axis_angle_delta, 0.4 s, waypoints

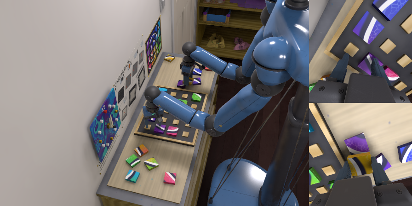R 467 -271 59, 1 -1 -100, -14 -99 1, 50. L 563 102 60, 6 -4 -100, -88 -48 -3, 56. Base. Camera 162 1114 1299, 25 -66 -71, -95 -30 -6

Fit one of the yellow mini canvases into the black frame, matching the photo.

right position: -3.5 11.2 -0.1; rotation: 0.01 0.01 -1.00 38.6; gripper: 4.5
left position: 1.6 10.1 0.0; rotation: -0.13 -0.06 0.99 14.3
base: 0.0 0.0 0.0
